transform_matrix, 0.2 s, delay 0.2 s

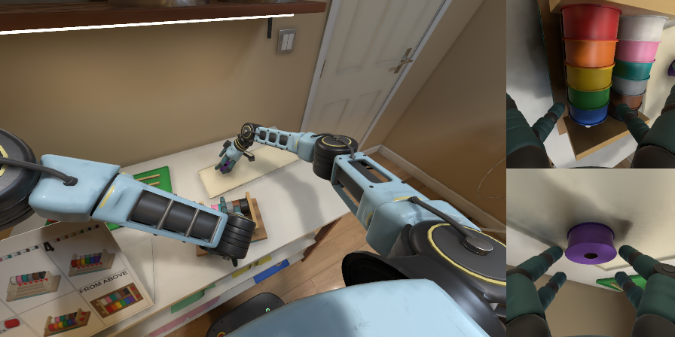R 666 -131 819, 31 53 -79, -87 50 0, 64, tips 18 -40 131, 19 40 131, -19 39 131, -19 -40 131. L 351 -73 847, 45 -8 -89, 88 -13 45, 112, tips 19 92 116, 19 -95 112, -19 -42 132, -19 42 131. Base. Camera 127 -35 1361, 61 -28 -74, -41 -91 0
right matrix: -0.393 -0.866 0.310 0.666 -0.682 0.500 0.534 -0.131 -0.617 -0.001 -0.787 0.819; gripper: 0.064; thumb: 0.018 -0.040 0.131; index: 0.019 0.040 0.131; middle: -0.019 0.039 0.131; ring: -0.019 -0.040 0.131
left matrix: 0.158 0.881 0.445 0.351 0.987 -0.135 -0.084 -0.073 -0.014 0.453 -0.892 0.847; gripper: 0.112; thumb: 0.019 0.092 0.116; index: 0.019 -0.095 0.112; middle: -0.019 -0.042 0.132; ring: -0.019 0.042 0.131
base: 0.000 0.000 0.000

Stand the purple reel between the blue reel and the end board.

right matrix: -0.393 -0.866 0.310 0.665 -0.682 0.500 0.534 -0.131 -0.617 -0.002 -0.787 0.821; gripper: 0.055; thumb: 0.018 -0.035 0.131; index: 0.019 0.033 0.131; middle: -0.019 0.032 0.131; ring: -0.019 -0.033 0.131
left matrix: 0.054 0.896 0.441 0.366 0.996 -0.014 -0.093 -0.063 -0.077 0.444 -0.893 0.908; middle: -0.019 -0.042 0.131; ring: -0.019 0.041 0.131
